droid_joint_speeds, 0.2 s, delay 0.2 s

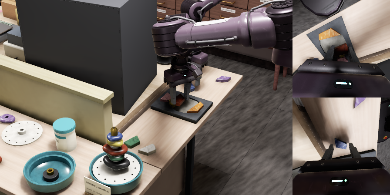R joints 77 30 -107 84 -66 -8 66, 485 -144 40, 0 0 -100, -98 21 0, 51. L joints 75 13 -102 81 -72 -12 127, 453 17 57, 0 0 -100, 51 86 0, 44. Torso joints 770. Base. Camera -179 1319 1007, 43 -72 -55, -86 -50 -1

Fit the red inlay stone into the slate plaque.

[0.00, 0.00, 0.00, 0.00, 0.00, 0.00, 0.00, 0.53, -0.03, -0.02, -0.02, -0.05, 0.03, -0.01, -0.02, 0.62, 0.000, 0.000, 0.000, 0.00]
